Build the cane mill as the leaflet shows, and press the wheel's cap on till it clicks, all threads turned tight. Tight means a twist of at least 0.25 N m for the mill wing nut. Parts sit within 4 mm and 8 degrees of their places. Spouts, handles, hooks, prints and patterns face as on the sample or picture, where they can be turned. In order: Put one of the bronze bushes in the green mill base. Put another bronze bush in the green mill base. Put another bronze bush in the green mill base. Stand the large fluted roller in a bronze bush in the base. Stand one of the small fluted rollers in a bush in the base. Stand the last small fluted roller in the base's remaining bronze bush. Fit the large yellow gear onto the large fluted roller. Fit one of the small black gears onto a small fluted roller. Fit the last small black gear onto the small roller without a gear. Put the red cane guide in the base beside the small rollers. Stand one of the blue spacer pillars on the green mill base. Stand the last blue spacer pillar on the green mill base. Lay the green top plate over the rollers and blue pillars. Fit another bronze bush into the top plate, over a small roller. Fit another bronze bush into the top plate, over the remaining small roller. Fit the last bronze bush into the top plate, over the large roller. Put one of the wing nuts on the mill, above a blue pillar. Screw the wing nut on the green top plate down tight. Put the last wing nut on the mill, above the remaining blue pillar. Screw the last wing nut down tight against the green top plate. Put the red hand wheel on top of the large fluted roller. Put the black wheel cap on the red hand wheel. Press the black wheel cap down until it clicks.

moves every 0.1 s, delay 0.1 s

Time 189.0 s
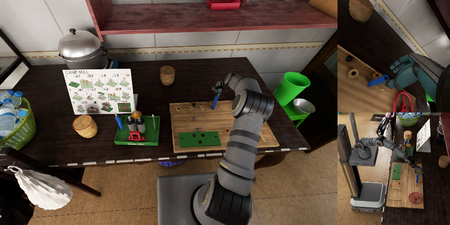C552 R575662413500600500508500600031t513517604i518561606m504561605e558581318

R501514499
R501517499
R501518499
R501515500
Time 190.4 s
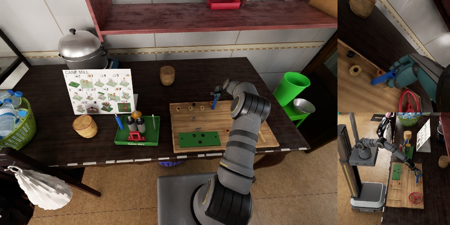C552 R575670412500600500509500600023t513521604i518557606m504557606e559585319

Rt500504500i500494500m500494500
Ri500494500m500494500
Rt500504500i500494500m500494500
Rt500501499i500498499m500499499
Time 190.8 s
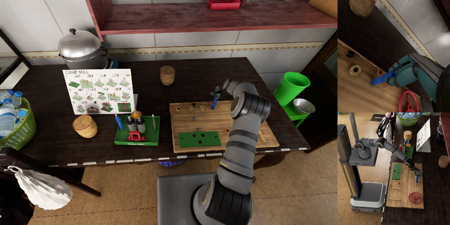C552 R575670412500600500509500600015t513524605i518551606m504552606e559585319

Rt500508498i499495498m500498498
Rt501515495i499492496m500496497
Rt501519494i499489496m500494497
hold
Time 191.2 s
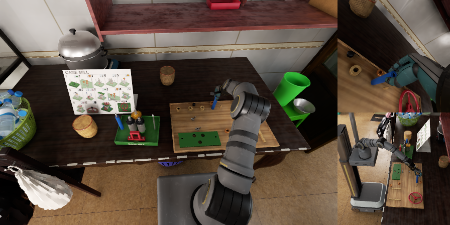C552 R575670412500600500509500600012t513525604i518549605m503551605e559585319

Rt501512497i500493498m500495499
Rt501511497
Rm500495498
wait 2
R500497500
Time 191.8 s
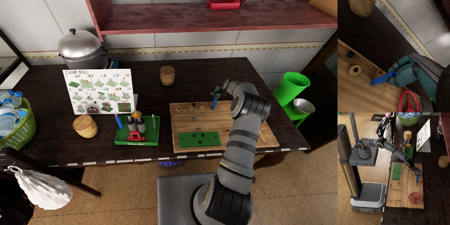C552 R575670412500600500509500600012t513525604i518549605m503551606e559585319

R499493500
R496487498
R490481495
R478476489
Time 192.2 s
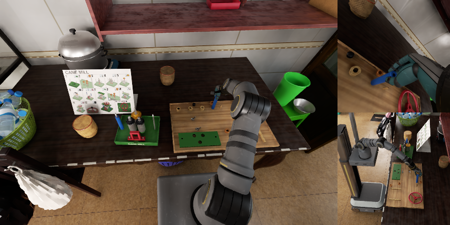C552 R575668412500600500509500600012t513525604i518549605m503551605e559584319

R465473484t501513496i499492497m501495498
R453473478500499500500t501515495i499491496m501494498
R445473475t501517494i499490496
R442473474
